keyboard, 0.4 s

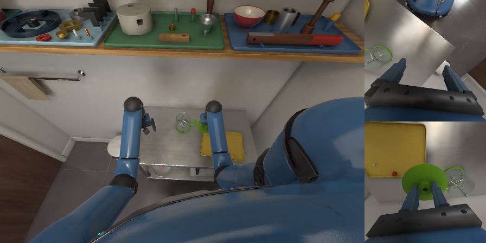R 153 765 482, 0 98 20, -100 0 -5, 35. L -206 690 387, 0 100 0, -94 0 -35, 94. Base. Camera 958, 0 84 55, 100 0 0

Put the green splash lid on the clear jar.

R> a78 r18 w54 q9 x10
